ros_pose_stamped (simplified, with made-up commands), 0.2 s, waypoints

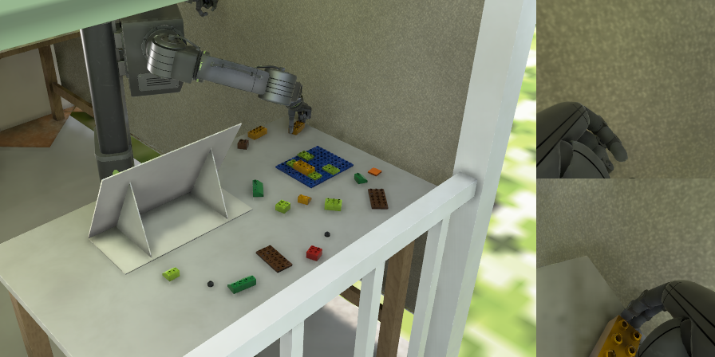R 513 58 21, 0 0 -100, 67 74 0, 70, tips 13 -2 105, 19 80 105, 6 81 105, -8 34 56, -18 33 50. L 300 559 272, 31 15 -94, -85 -39 -34, 9, tips 14 -24 91, 14 -55 92, 5 -37 62, -8 -34 56, -18 -33 50. Base. Camera -37 -1831 1077, 19 82 -55, 97 -23 0
right_pose: {position: {x: 0.5128, y: 0.0580, z: 0.0212}, orientation: {x: -0.358, y: -0.934, z: 0.001, w: 0.002}}
right_gripper: {position: 0.0704}
right_thumb: {thumb_x: 0.0129, thumb_y: -0.0023, thumb_z: 0.1049}
right_index: {index_x: 0.0194, index_y: 0.0800, index_z: 0.1052}
right_middle: {middle_x: 0.0056, middle_y: 0.0813, middle_z: 0.1054}
right_ring: {ring_x: -0.0084, ring_y: 0.0335, ring_z: 0.0559}
right_little: {little_x: -0.0176, little_y: 0.0332, little_z: 0.0497}
left_pose: {position: {x: 0.3001, y: 0.5590, z: 0.2724}, orientation: {x: -0.830, y: 0.530, z: -0.091, w: 0.148}}
left_gripper: {position: 0.0089}
left_thumb: {thumb_x: 0.0143, thumb_y: -0.0240, thumb_z: 0.0910}
left_index: {index_x: 0.0145, index_y: -0.0546, index_z: 0.0919}
left_middle: {middle_x: 0.0054, middle_y: -0.0365, middle_z: 0.0619}
left_ring: {ring_x: -0.0082, ring_y: -0.0341, ring_z: 0.0556}
left_little: {little_x: -0.0177, little_y: -0.0331, little_z: 0.0503}
base: {forward: 0.0000, left: 0.0000, turn_left: 0.000}

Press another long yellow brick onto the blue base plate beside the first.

right_gripper: {position: 0.0646}
right_thumb: {thumb_x: 0.0129, thumb_y: 0.0007, thumb_z: 0.1049}
right_index: {index_x: 0.0204, index_y: 0.0750, index_z: 0.1052}
right_middle: {middle_x: 0.0056, middle_y: 0.0763, middle_z: 0.1054}
right_ring: {ring_x: -0.0084, ring_y: 0.0334, ring_z: 0.0558}
right_little: {little_x: -0.0175, little_y: 0.0333, little_z: 0.0492}
left_pose: {position: {x: 0.3000, y: 0.5590, z: 0.2723}, orientation: {x: -0.830, y: 0.530, z: -0.091, w: 0.148}}
left_gripper: {position: 0.0084}
left_thumb: {thumb_x: 0.0144, thumb_y: -0.0241, thumb_z: 0.0910}
left_index: {index_x: 0.0148, index_y: -0.0538, index_z: 0.0916}
left_middle: {middle_x: 0.0054, middle_y: -0.0366, middle_z: 0.0614}
left_ring: {ring_x: -0.0083, ring_y: -0.0342, ring_z: 0.0549}
left_little: {little_x: -0.0175, little_y: -0.0332, little_z: 0.0503}
